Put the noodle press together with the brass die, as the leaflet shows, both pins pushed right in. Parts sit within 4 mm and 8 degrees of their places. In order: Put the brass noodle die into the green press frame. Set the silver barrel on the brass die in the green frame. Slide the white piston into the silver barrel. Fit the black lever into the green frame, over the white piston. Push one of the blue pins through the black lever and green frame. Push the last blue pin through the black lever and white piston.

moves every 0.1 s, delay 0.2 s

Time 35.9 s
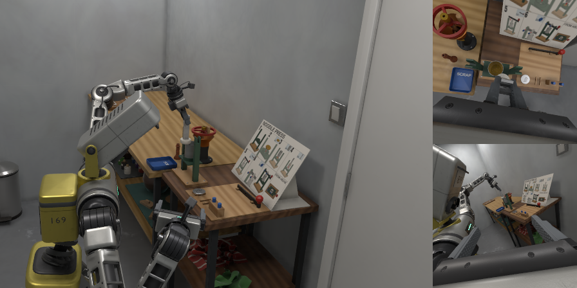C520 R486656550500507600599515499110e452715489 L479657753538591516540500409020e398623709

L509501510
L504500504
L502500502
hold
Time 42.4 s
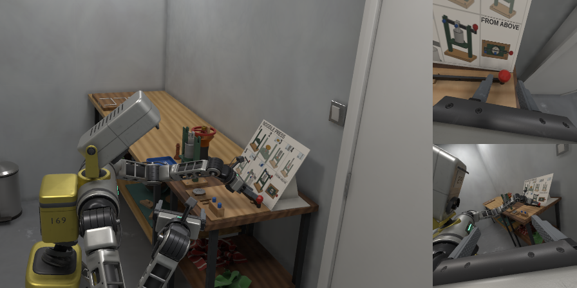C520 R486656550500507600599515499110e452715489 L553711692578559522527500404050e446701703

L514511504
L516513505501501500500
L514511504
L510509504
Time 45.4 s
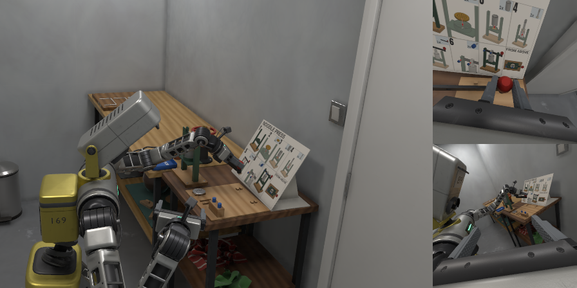C520 R486656550500507600599515499110e452715489 L535682710578559521526500404031e433688717

L465466520
L464467520
L463469521
L462473522
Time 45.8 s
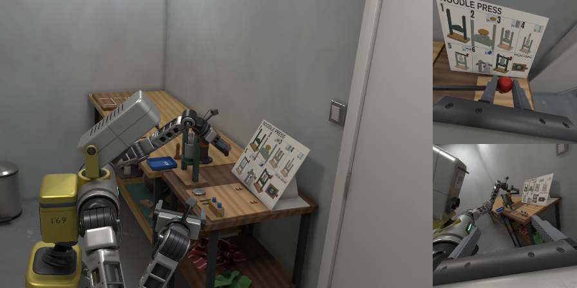C520 R486656550500507600599515499110e452715489 L520667719578559521526500403031e424681722

L460481523
L462490523
L470499518
L481505512
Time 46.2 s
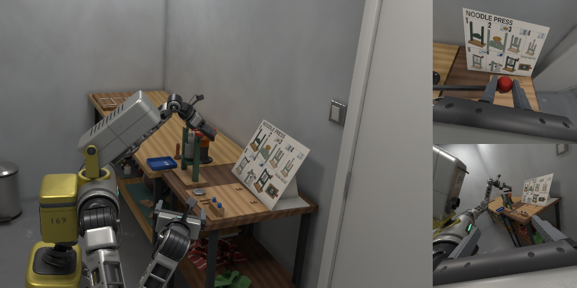C520 R486656550500507600599515499110e452715489 L504657729578559521526500404031e410677725

L490506507501500501500
L496503503
L499500501
L499499500
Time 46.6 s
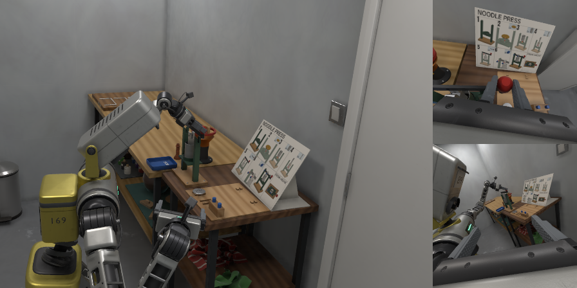C520 R486656550500507600599515499110e452715489 L496659734577560521526501403031e402676726

hold
hold
L500500500
hold
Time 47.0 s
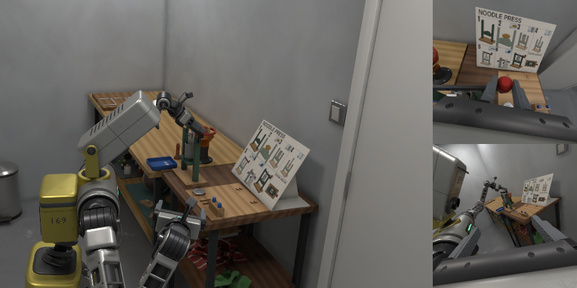C520 R486656550500507600599515499110e452715489 L496659734577560521526501403031e402676726

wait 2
L500505500
L500511500499500501500
L499515500
L500515500
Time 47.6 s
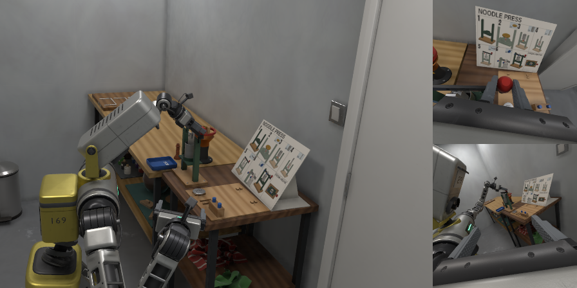C520 R486656550500507600599515499110e452715489 L496662734577560521526500403031e400676726

L500514500
L499512499
L499507499
hold
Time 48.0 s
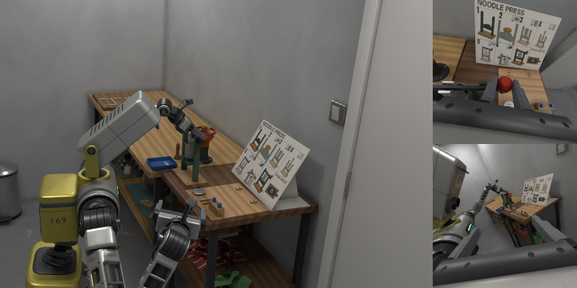C520 R486656550500507600599515499110e452715489 L496668734577560521526500403031e394674726

hold
hold
L500500500500500500510
L500500500500500500508
hold
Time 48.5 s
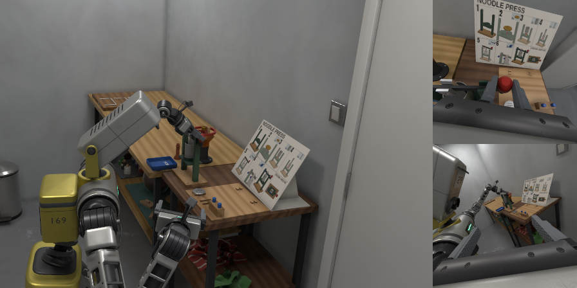C520 R486656550500507600599515499110e452715489 L496668734577561521526500403033e393674726

hold
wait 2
L488491494497498500500
L476483486493495501500
L475486475484488503500
